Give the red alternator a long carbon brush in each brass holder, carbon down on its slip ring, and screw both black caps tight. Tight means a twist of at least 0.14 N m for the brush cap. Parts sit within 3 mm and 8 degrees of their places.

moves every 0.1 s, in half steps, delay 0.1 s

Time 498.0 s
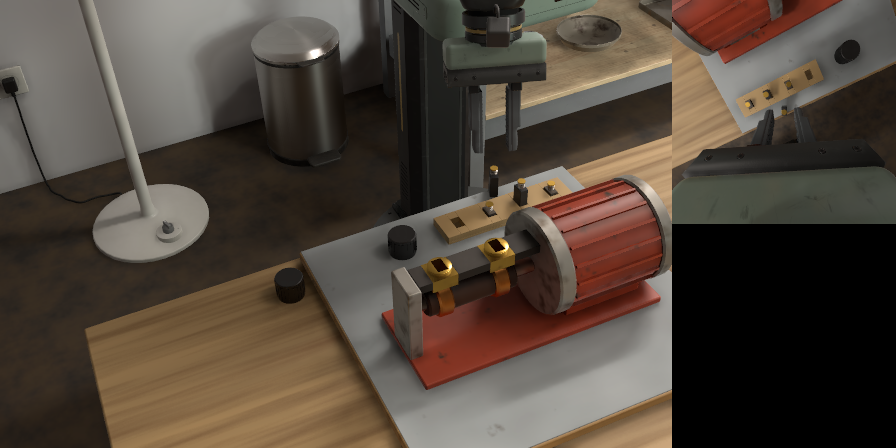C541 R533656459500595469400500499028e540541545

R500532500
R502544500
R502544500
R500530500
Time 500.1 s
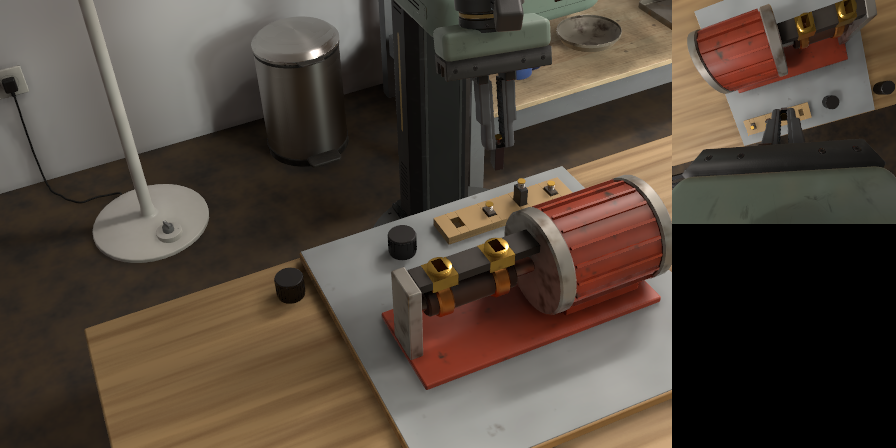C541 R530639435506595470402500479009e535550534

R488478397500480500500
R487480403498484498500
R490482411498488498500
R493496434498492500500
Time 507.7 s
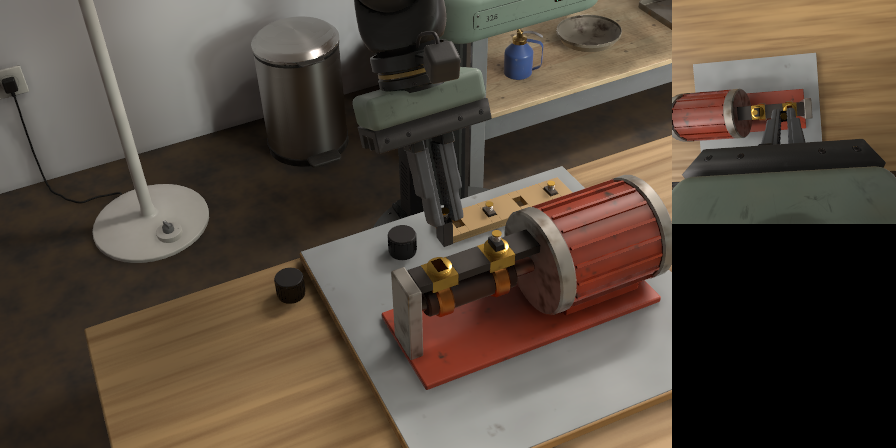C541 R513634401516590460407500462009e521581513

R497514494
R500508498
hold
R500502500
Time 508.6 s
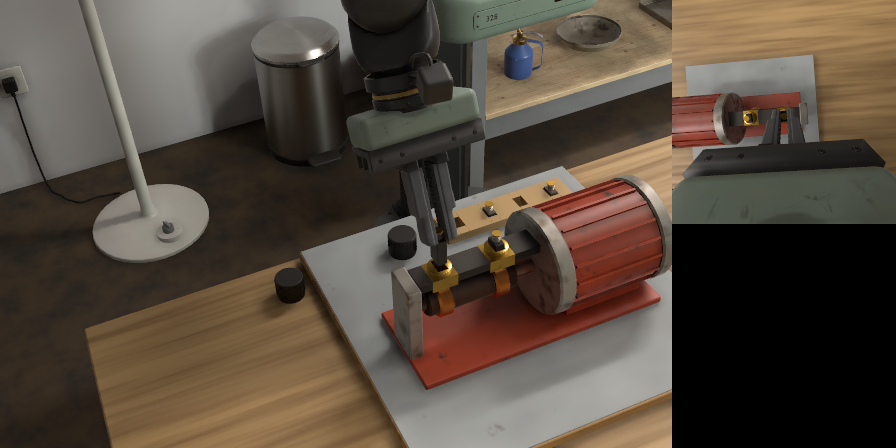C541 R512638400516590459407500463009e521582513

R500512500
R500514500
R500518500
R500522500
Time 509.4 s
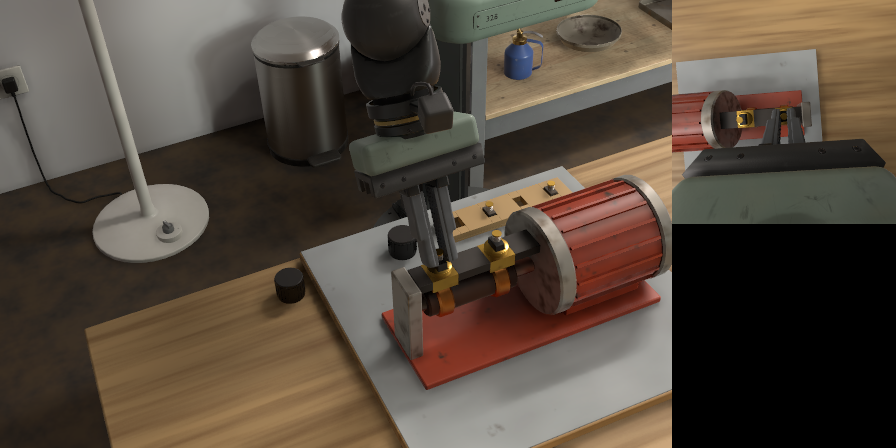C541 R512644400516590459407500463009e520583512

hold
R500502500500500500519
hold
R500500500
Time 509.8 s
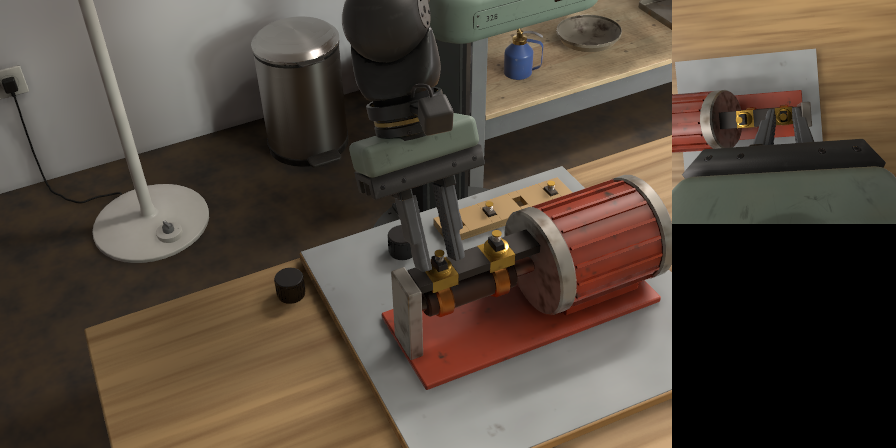C541 R512645400516590459407500463028e520583512

hold
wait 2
R498476500500504500500
R490456503498510498520
R461468522496528499500
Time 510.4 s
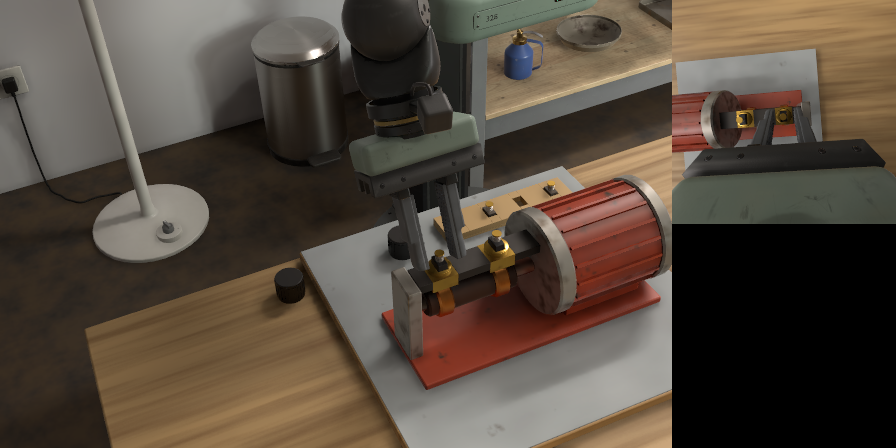C541 R512641400515590458406500465029e521580513

R425494539494546499500
R411508546492554499500
R411516545492556499500
R415524542490558499500
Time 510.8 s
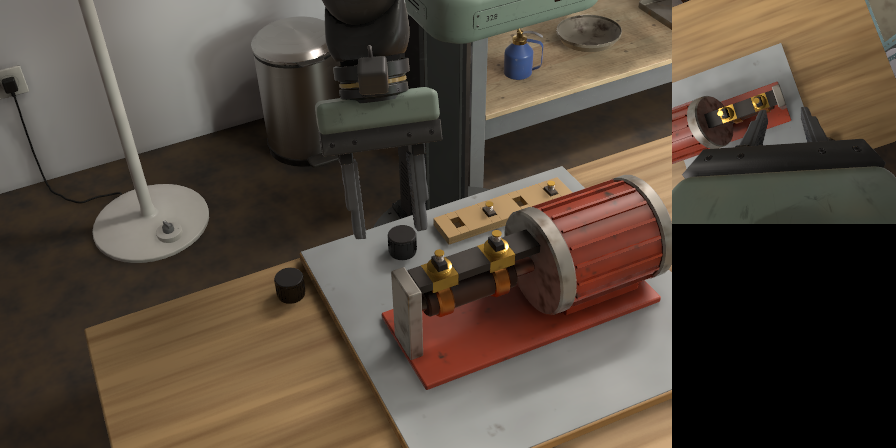C541 R496640408501587451400500499048e520566522

R419532541490560501500
R432540538492560503500
R444548530492558503500
R451562525493554505500
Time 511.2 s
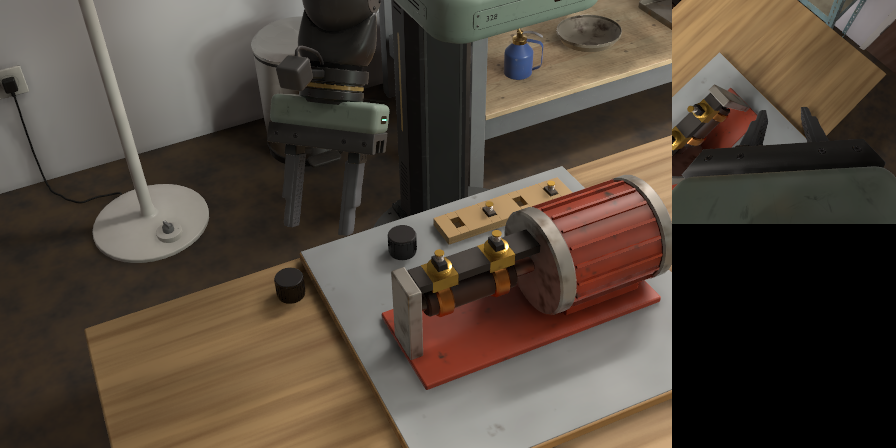C541 R480648417477583450410501543048e528564522

R455570524495548505500
R470564516497530505500
R481552511498514502500
R491530505
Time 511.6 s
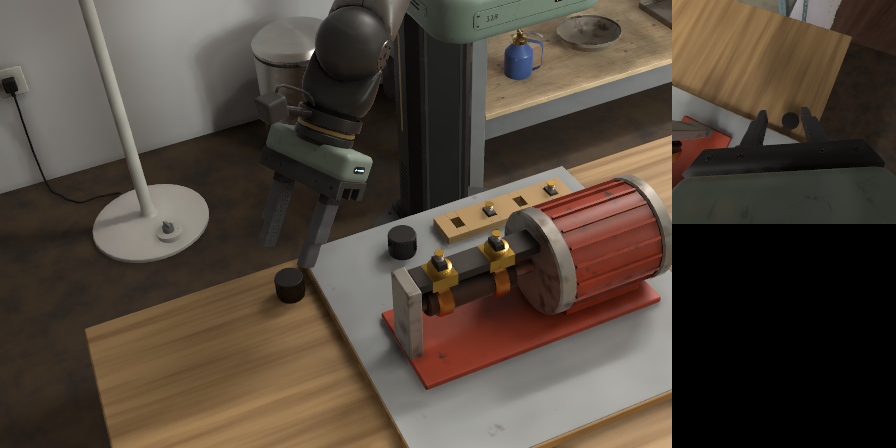C541 R471662422461581456426501567048e535571516

hold
hold
R502500500
hold
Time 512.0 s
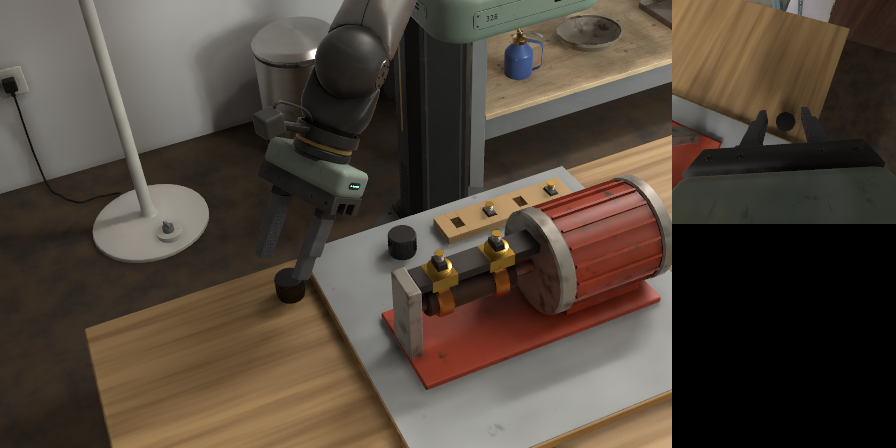C541 R470664422460581456427501568048e535572515

hold
R500518500
R500536502
R500544502
R500538502
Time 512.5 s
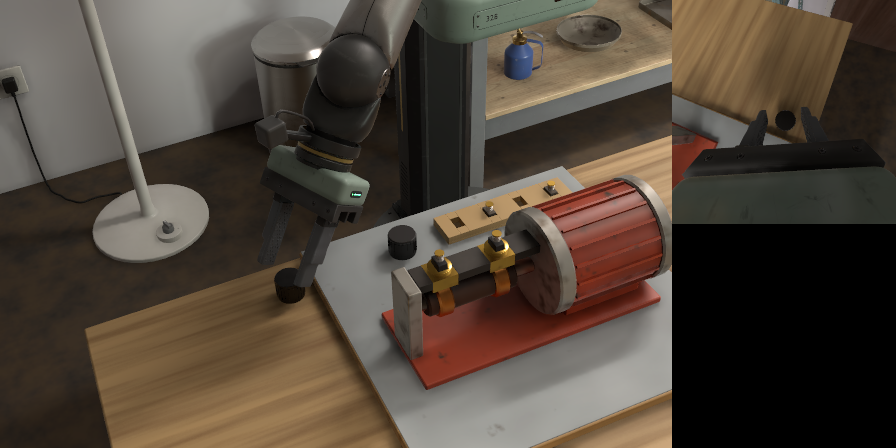C541 R470669422460581456426501568048e534575513

R502522500
hold
hold
R500500500500500500477
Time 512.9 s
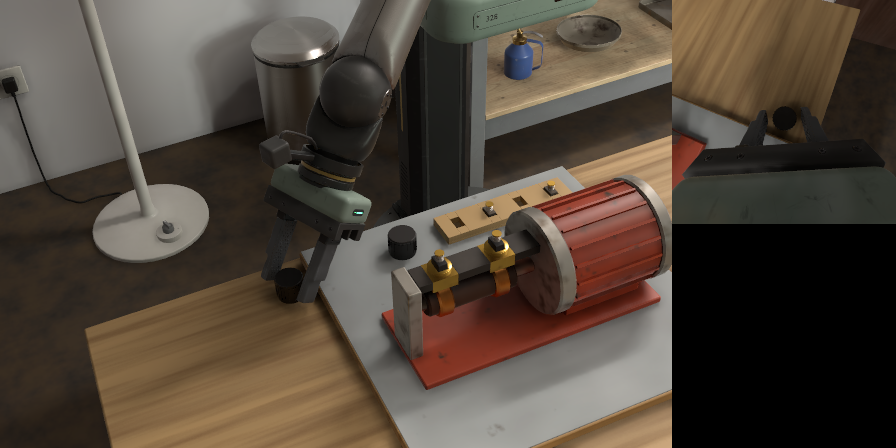C541 R470673422460581456426501568048e534577513

hold
hold
hold
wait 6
R506474497500498500500
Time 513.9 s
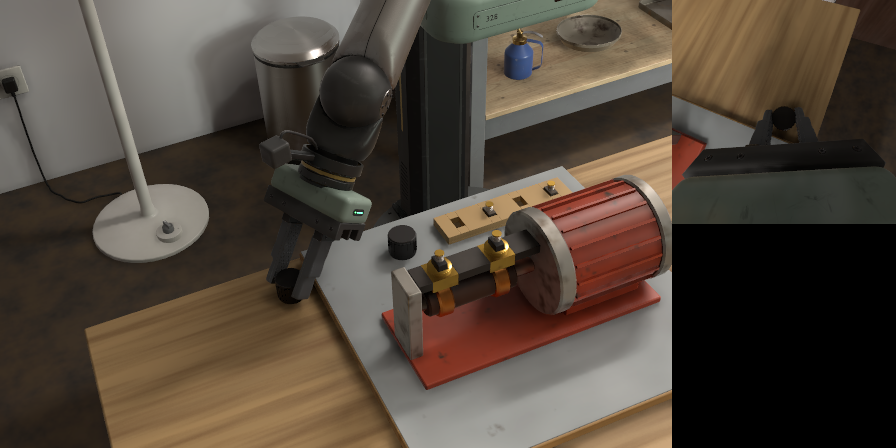C541 R470673422460581456426501568031e534577513

R513446492502492500500
R526426484502474500500
R537422477500454500500
R539430476500442500500
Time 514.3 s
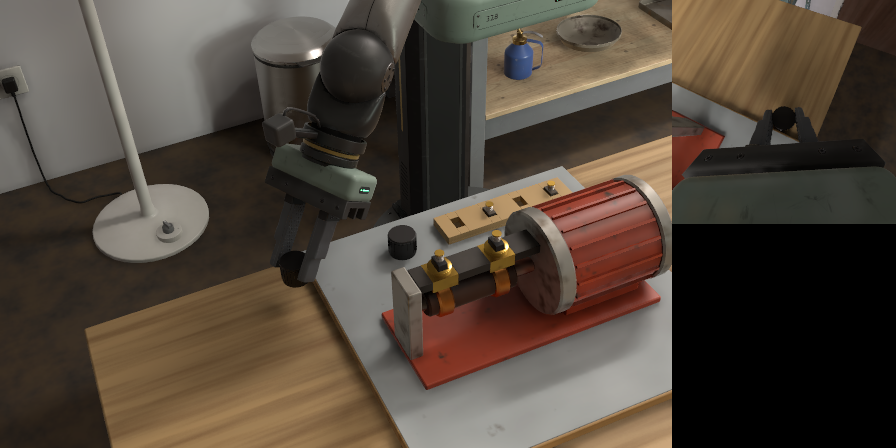C541 R475661420467581452418500557031e529567519

R543442474500438500500
R549448471500436500500
R554448468498434498500
R562452465498436498500
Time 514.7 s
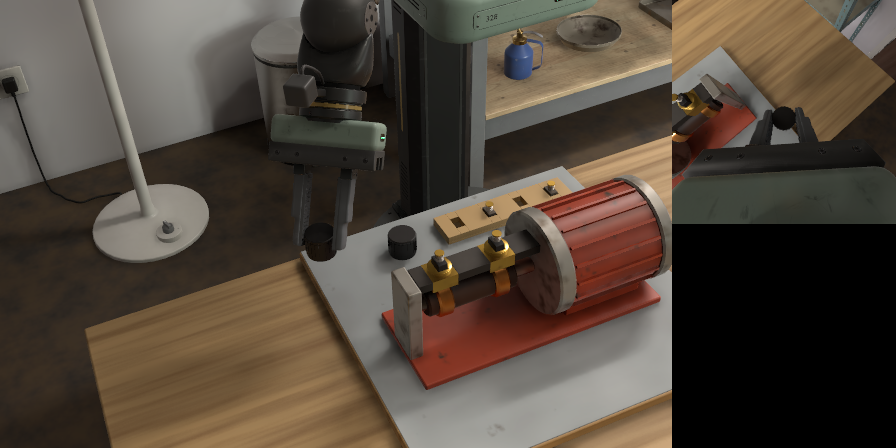C541 R485648414492581442401499513031e512564527

R566456463500436498500
R570460464500436500500
R568464464500438500500
R572464464500442498500
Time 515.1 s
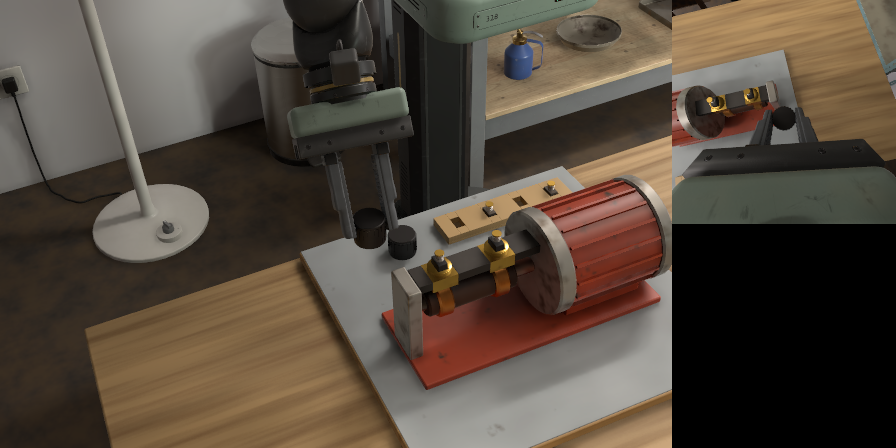C541 R500639406520581445406499465031e505573524

R573466462500448498500
R553484473498462500500
R527510488500478500500
R508518497500490498500
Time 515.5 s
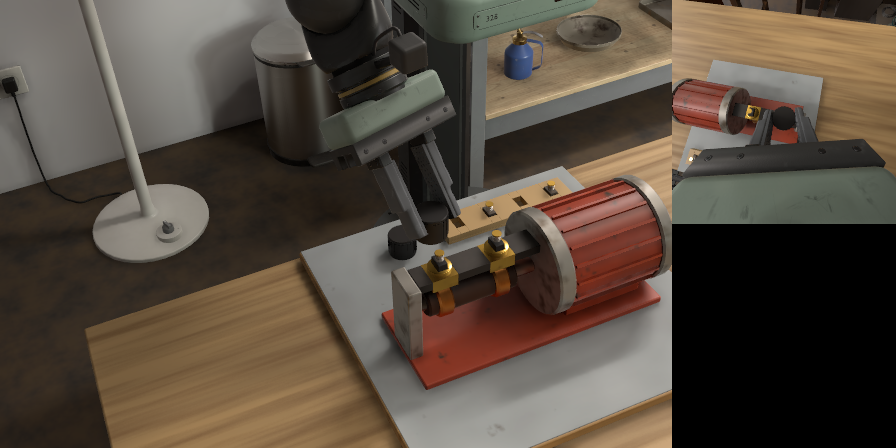C541 R513634399537581455423499436031e509587514

R502514498
R500508498
R500506500
hold
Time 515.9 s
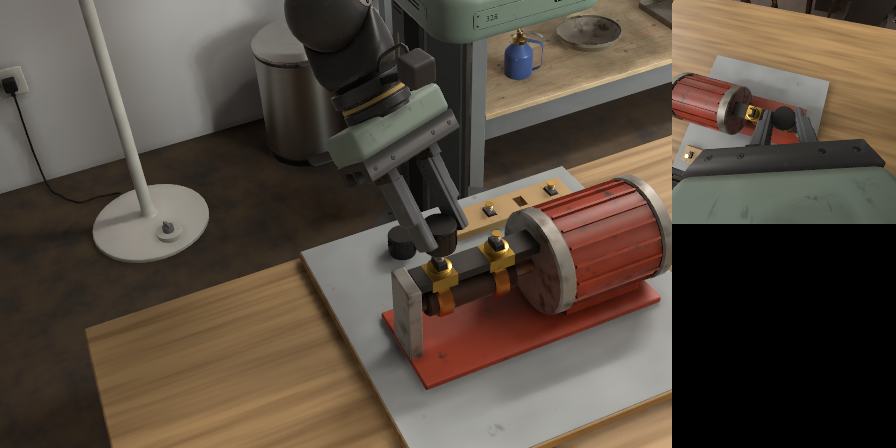C541 R513636399539581456425500434031e509589514

hold
R500510502
R501522504
R498526502
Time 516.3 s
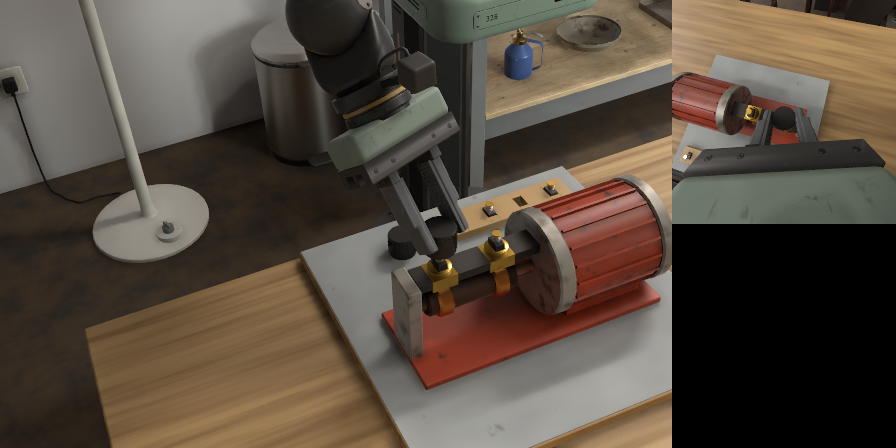C541 R513638399539581456425500434031e508589514

R498524500
R500520500
R500514500
hold
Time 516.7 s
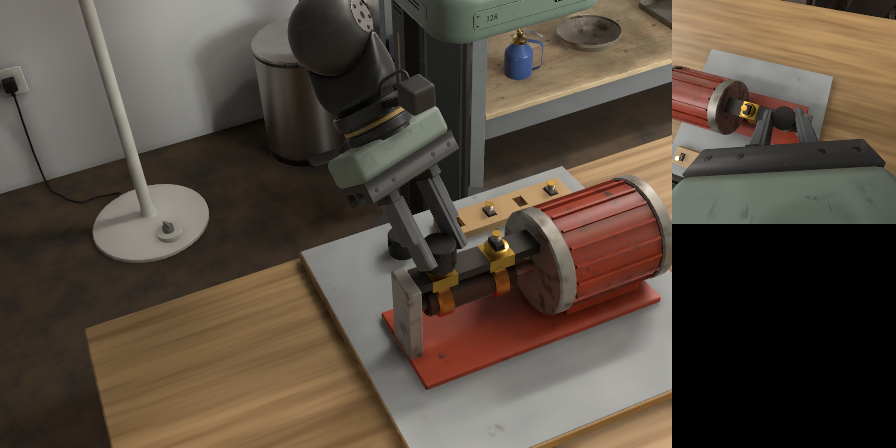C541 R513643399539581456425500434031e507589514

hold
R500500498500514502500
R499500496500532502500
R497500494500560500500
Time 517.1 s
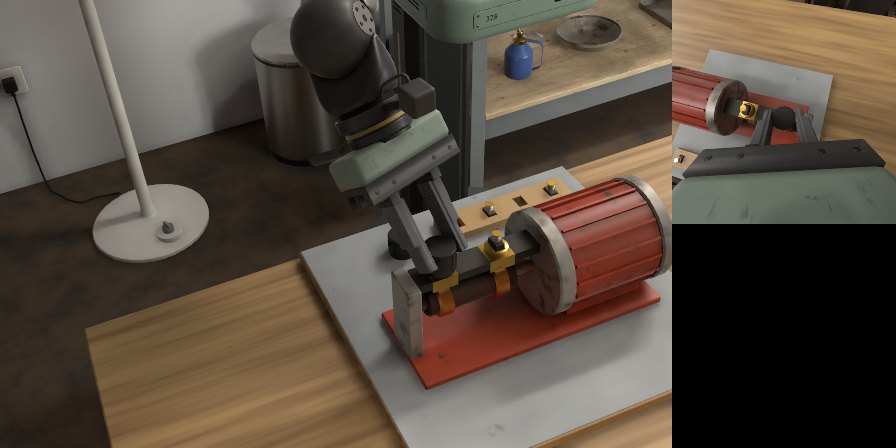C541 R513643399535581453420500440031e508584516

R497502494502588500500
R495502497502598500500
R494502497500596500500
R494504499500594500500
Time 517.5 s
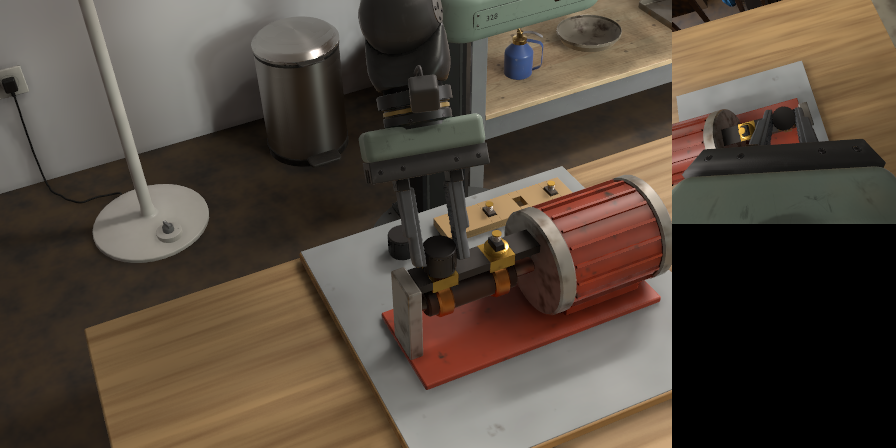C541 R512643399500581441400500500031e528568518

R494502499500594500500
R494502501500594498500
R494500501500594498500
R496500501500584500500
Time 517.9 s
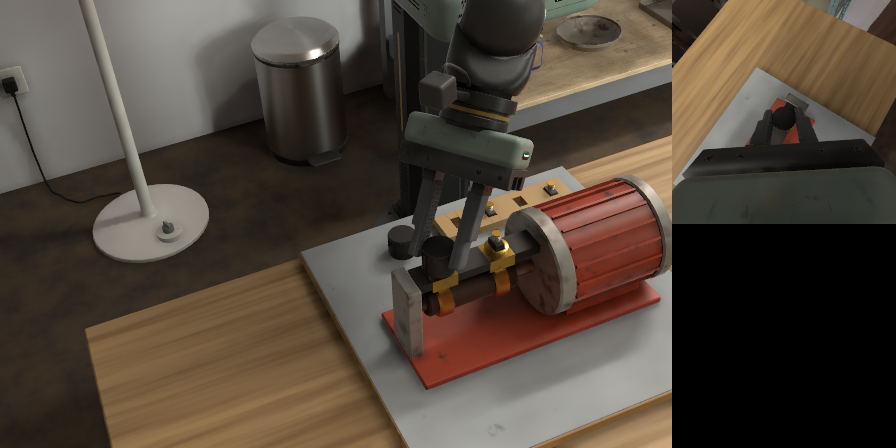C541 R511643399462581456425500566031e553580511

R496498501498562500500
R498500498498532500510
R499500496498498502500
R499500496498466502500
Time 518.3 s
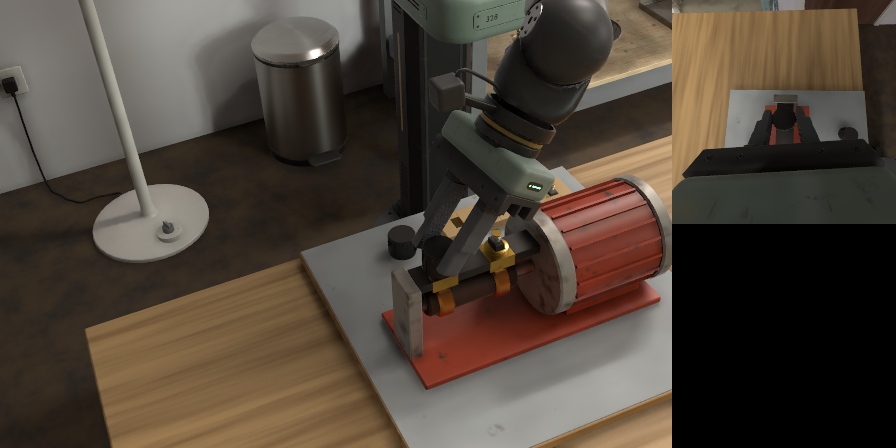C541 R510643400448581473454500589041e552593506

R504498497500436500500
R504500499500418498500
R504502497500410500500
R508502499500406500500
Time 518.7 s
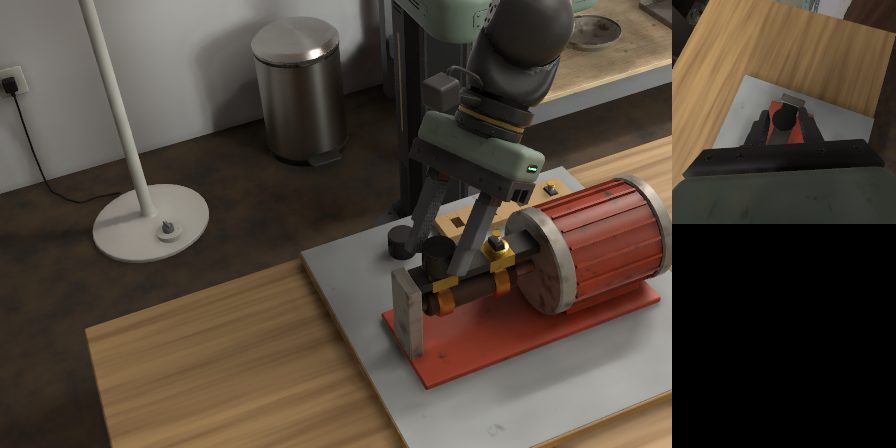C541 R510644399468581451417500556041e546573514

R508500499500406498500
R506498499500406498500
R506498497500404500500
R504496497500402498500
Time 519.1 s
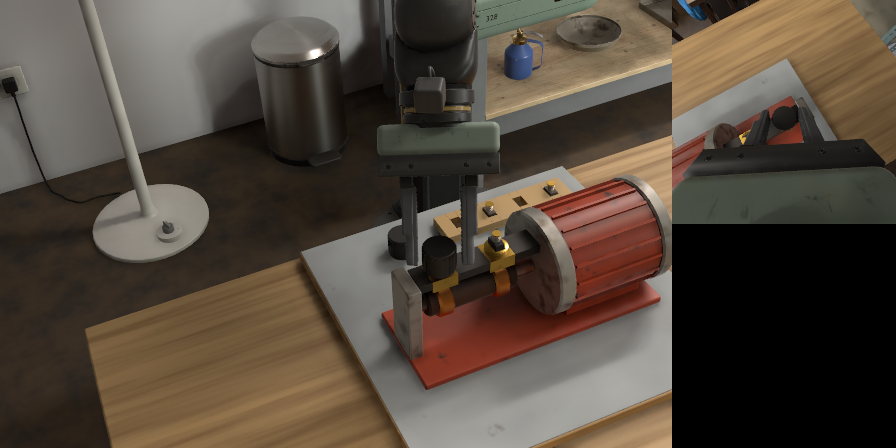C541 R513644399507581442401499487041e518572519

R500496500499406496500
R496498503499426496500
R499502504500454498484
R498502502500490498500
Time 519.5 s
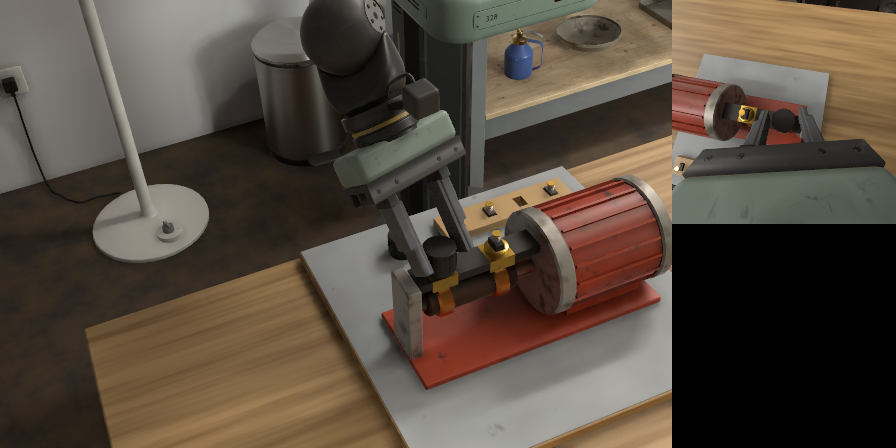C541 R513643399539581457426500432041e508592513

R498500498500524498500
R495500497500556500500
R495502497500578500500
R494502499502588500500
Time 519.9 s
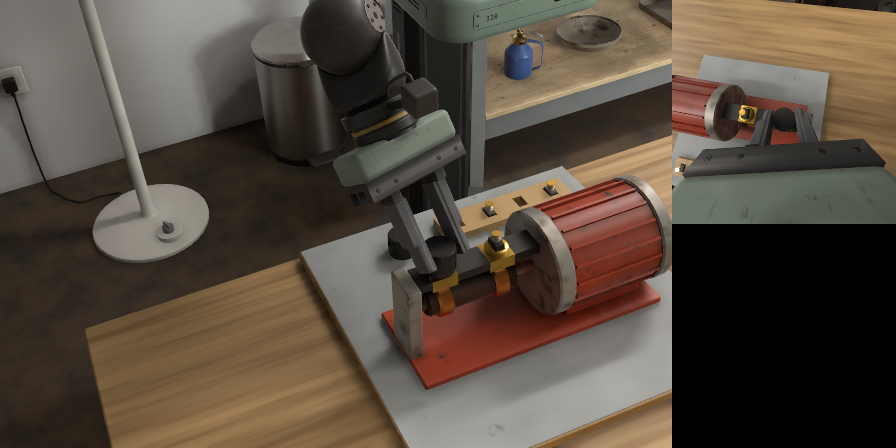C541 R513643399523581445408499461031e511577518

R494504501502592500500
R494504501502594500500
R494504503502596498500
R494504503502594498500
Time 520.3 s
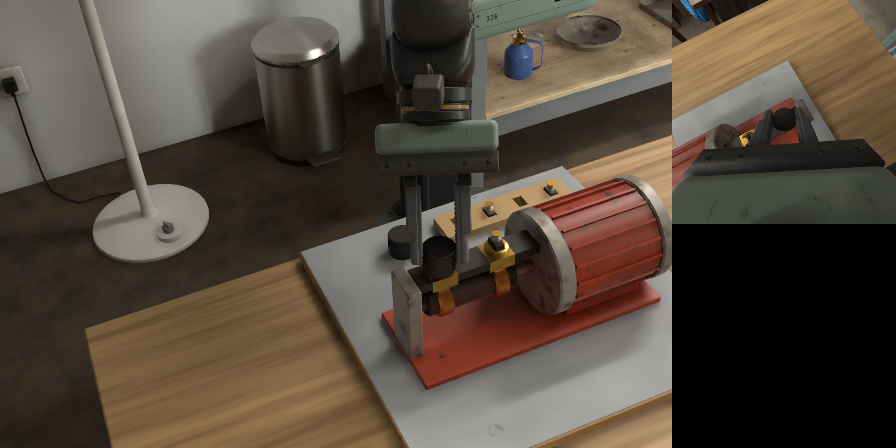C541 R511643399481580444405500531031e539569517

R494502503502594498500
R495502505500594498500
R498500502498580500500
R500500502498558500510
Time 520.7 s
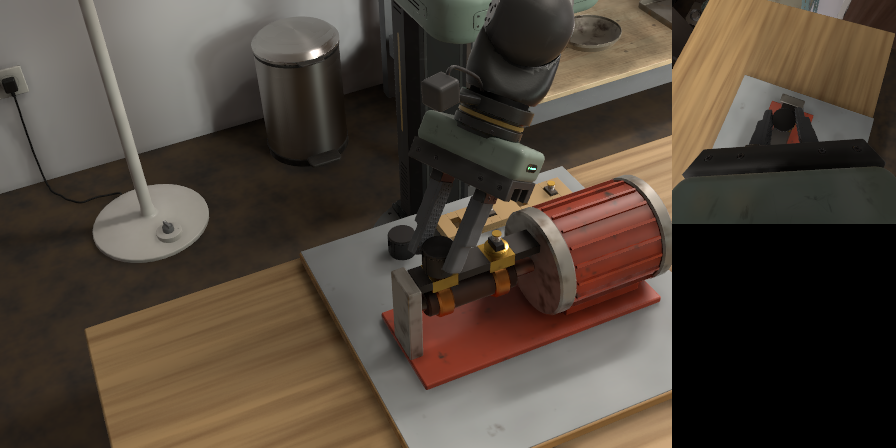C541 R510643400453581465440500580031e553588508

R502500500498524500500
R502502498498488500500
R502500498500454500500
R504500497500430500500
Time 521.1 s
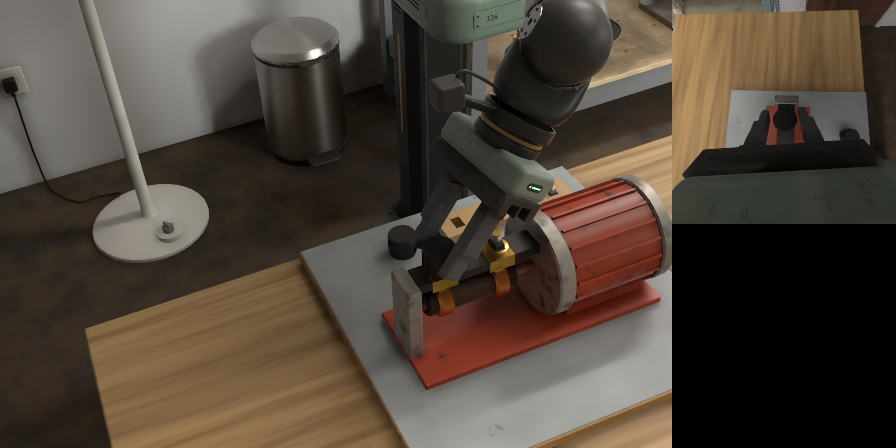C541 R510643399453581465441500581041e553586508

R504502497500416500500
R504502499500410500500
R506500499500406500500
R508500499500406500500
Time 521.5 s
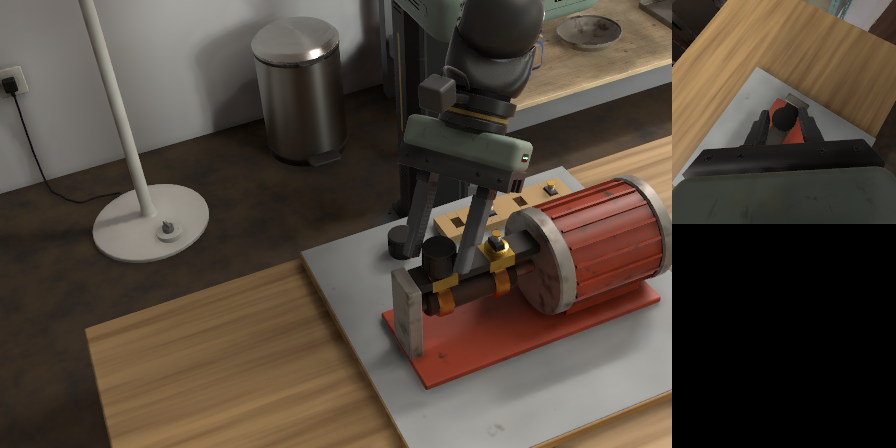C541 R511644399479581445406500535041e537569517

R506498497500404498500
R504496499500404498500
R500496500500402498500
R500498500500412498500
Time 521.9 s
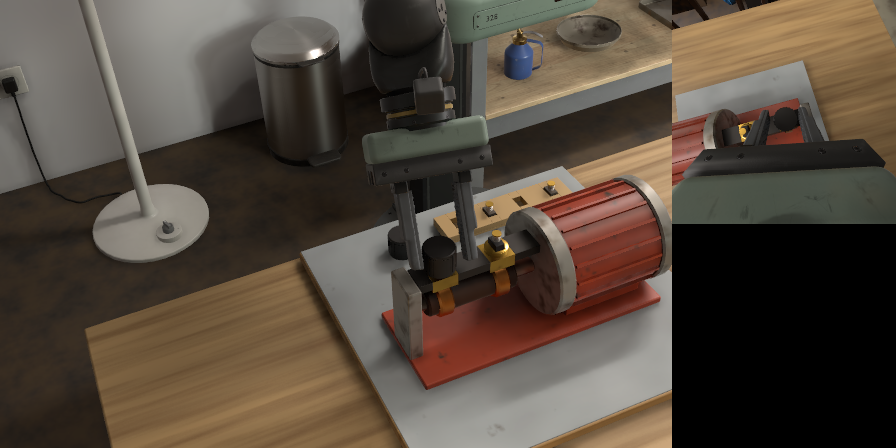C541 R513643399520581445407499464041e511578518

R496502503500434498500
R497502505500464498484
R498502500502500498500
R497502496500536498500
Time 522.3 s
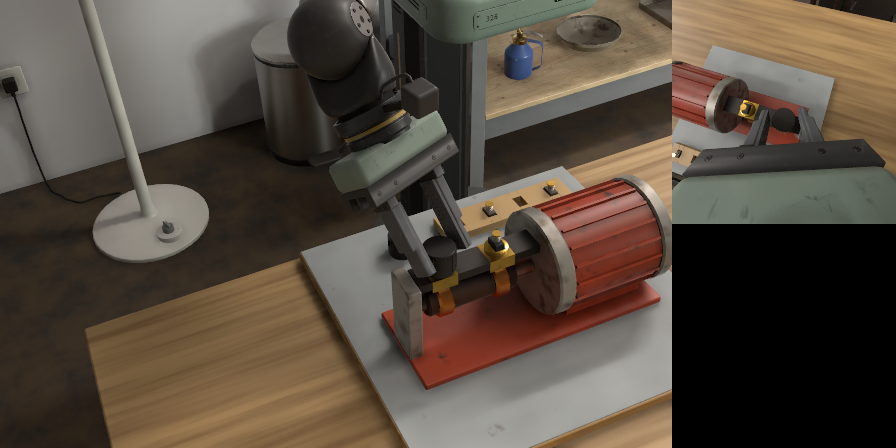C541 R513643399541581458429499430031e508591513

R495502497500566500500
R495502497502582500493
R494504499502590498504
R494506499502594498500
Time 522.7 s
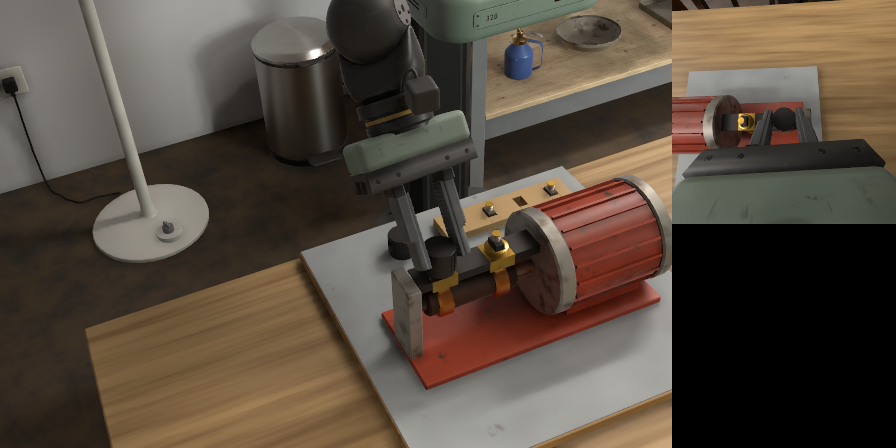C541 R512643399515581443403499474031e518571519

R494506501502594498500
R494506503502594498500
R494504503502594498500
R494504503500596498500
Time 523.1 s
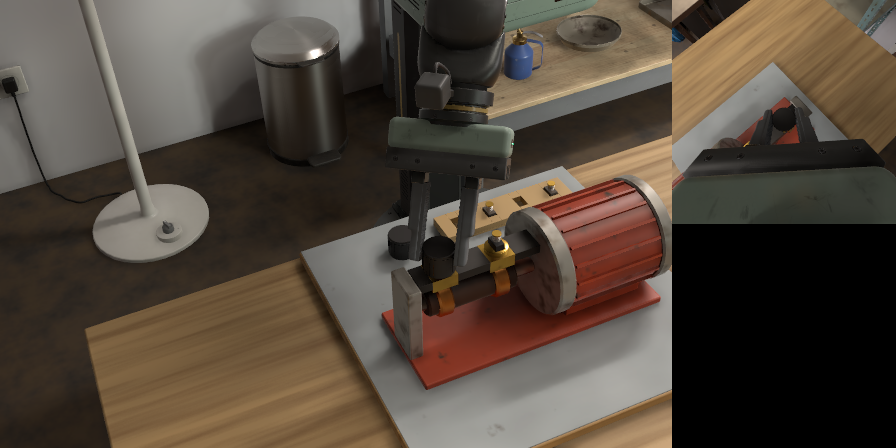C541 R511643399474581447410500544031e547573514

R494502503500592498500
R498502502498574500500
R500502502498550500500
R500502500498526500500
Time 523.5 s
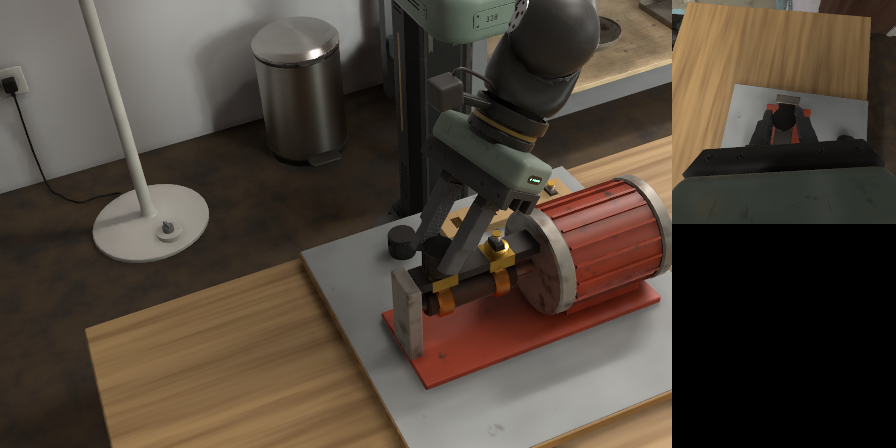C541 R510643400449581472451500587031e552594505

hold
hold
hold
R504502497500488500510
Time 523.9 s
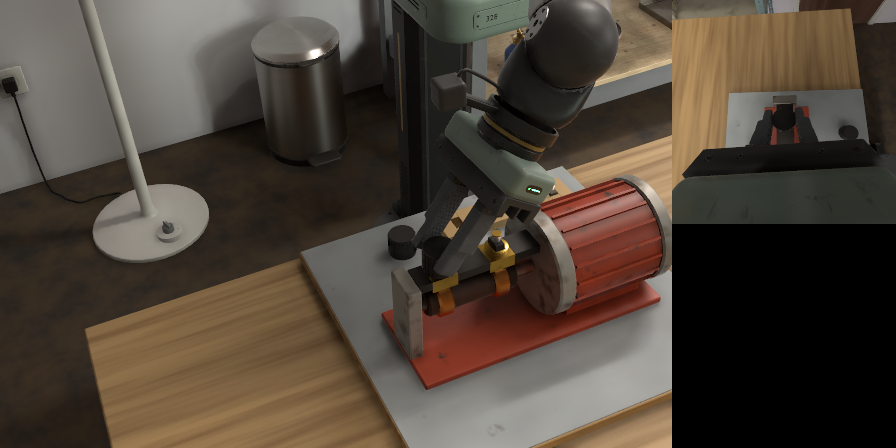C541 R510643400447581475458500591031e550597505

R503502495500470498500
R501502496500444498500
R500498498498424500500
R504500499498414500500
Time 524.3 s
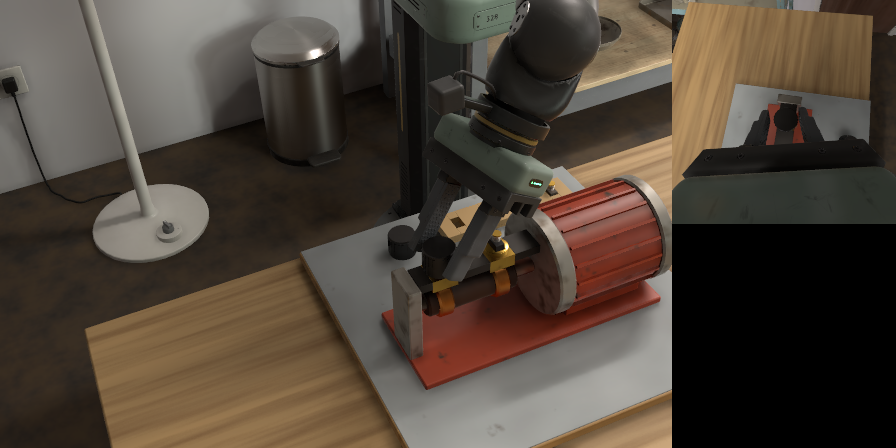C541 R510644399457581460432500573041e552579511

R506502499500408500500
R506500499500406500500
R506496499500406500500
R506496499500404498500
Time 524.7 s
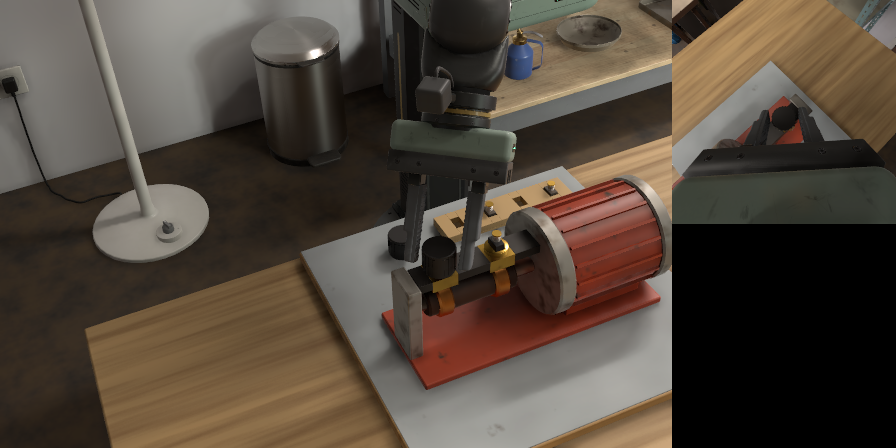C541 R512644399492581442401499512041e528569518

R504496499500402498500
R500496500500402498500
R500498500500418498500
R496502503500442498484
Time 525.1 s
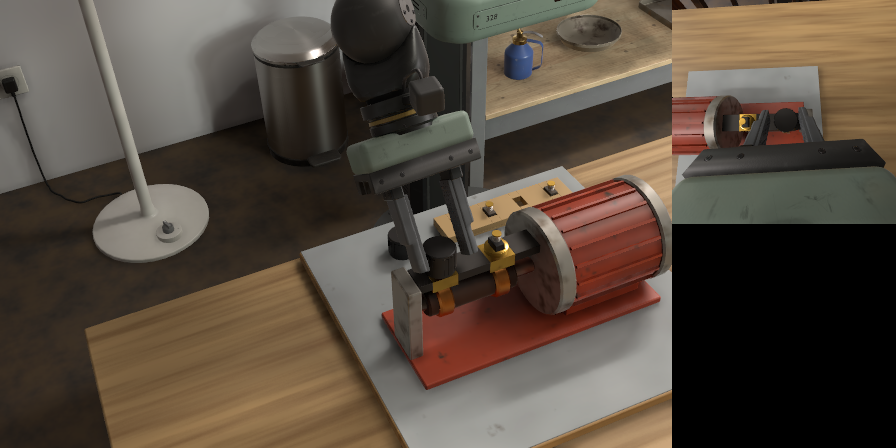C541 R513643399532581451417499444041e508586515

R496502503500476498500
R496504501502512498500
R496504499502546500500
R495504497502572500500
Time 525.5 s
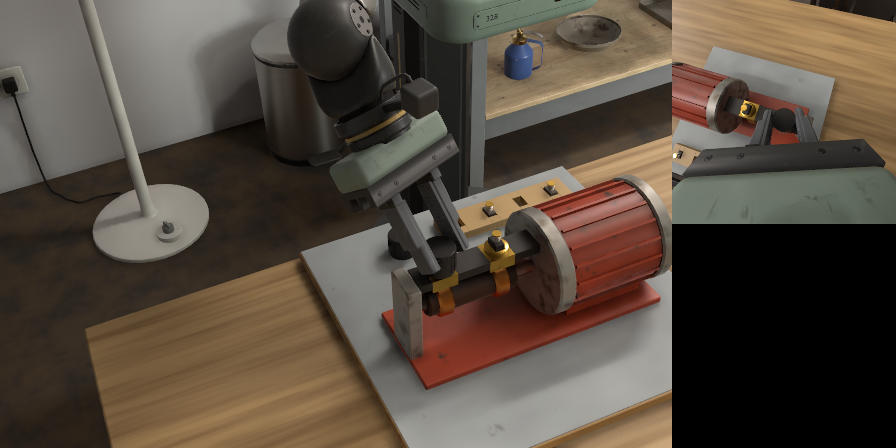C541 R513643399537581454422500437031e508585516

R494504499502584500500
R494506501502592500500
R494506501502594498500
R492508503502594498500
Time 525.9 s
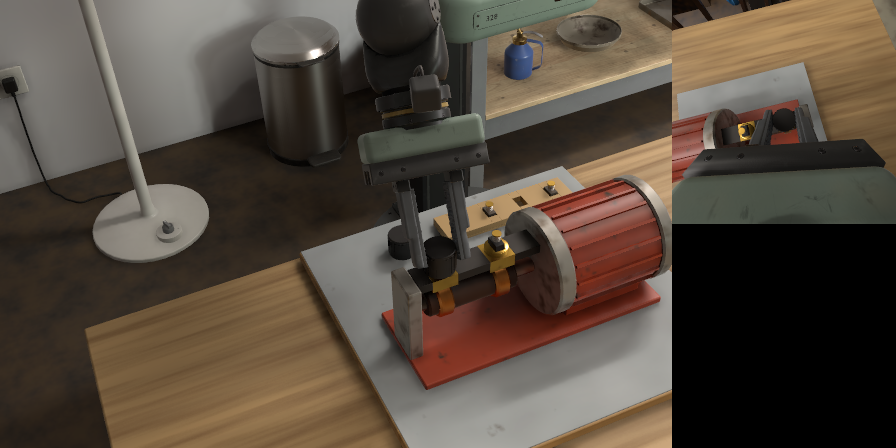C541 R512643399501581441400499497031e528569518

R495506505502594498500
R495506505502596498500
R495504505500596498500
R497504505500586498500
